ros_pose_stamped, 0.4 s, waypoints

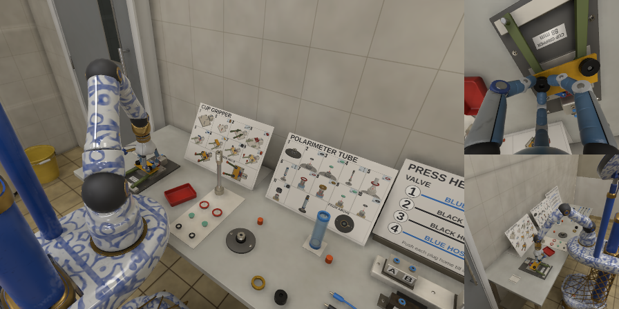R 401 321 865, 0 0 -100, 79 62 0, 21, tips 0 -18 146, 17 9 146, -16 9 145. Base. Camera -168 -576 1631, 66 49 -57, 61 -79 2
pose: {position: {x: 0.4011, y: 0.3206, z: 0.8652}, orientation: {x: 0.439, y: 0.899, z: 0.000, w: 0.001}}
gripper: {position: 0.0213}
thumb: {thumb_x: 0.0000, thumb_y: -0.0183, thumb_z: 0.1457}
index: {index_x: 0.0170, index_y: 0.0093, index_z: 0.1458}
middle: {middle_x: -0.0156, middle_y: 0.0095, middle_z: 0.1455}
base: {forward: 0.0000, left: 0.0000, turn_left: 0.000}

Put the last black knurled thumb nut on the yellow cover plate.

pose: {position: {x: 0.4034, y: 0.3210, z: 0.8650}, orientation: {x: 0.803, y: 0.596, z: 0.004, w: 0.000}}
gripper: {position: 0.0067}
thumb: {thumb_x: 0.0000, thumb_y: -0.0050, thumb_z: 0.1398}
index: {index_x: -0.0029, index_y: 0.0013, index_z: 0.1358}
middle: {middle_x: 0.0011, middle_y: 0.0001, middle_z: 0.1361}
base: {forward: 0.0000, left: -0.0002, turn_left: 0.000}
